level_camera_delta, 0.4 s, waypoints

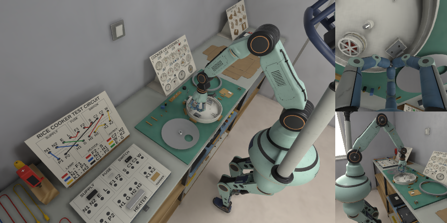R 217 899 838, -6 100 -6, -37 -8 -93, 6, tips 0 -11 133, 10 5 132, -9 5 133. Base. Camera 967, 3 74 67, 100 -4 0

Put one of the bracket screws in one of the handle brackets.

R503528497499497500497t500500499i499499499m501499499 B500500500
